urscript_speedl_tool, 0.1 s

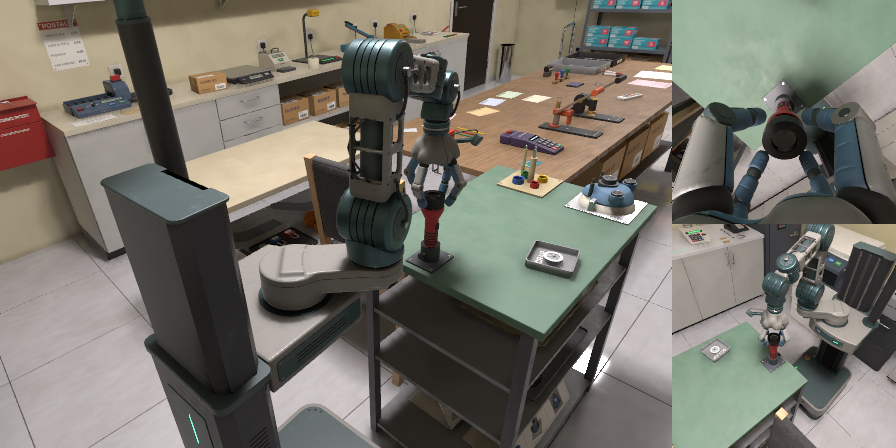R 208 500 995, 0 100 -1, -67 0 -74, 70, tips 0 -44 157, 44 0 157, 0 44 157, -44 0 157. Base. Camera 690, -3 49 87, 100 6 0

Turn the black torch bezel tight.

speedl(in_tool([0.000, 0.000, 0.000, 0.00, 0.00, 0.00]), a=5)
rq_move(173)
set_thumb([0.000, 0.060, 0.000])
set_index([-0.060, 0.000, 0.000])
set_middle([0.000, -0.060, 0.000])
set_ring([0.060, 0.000, 0.000])
set_base([0.000, 0.000, 0.00])
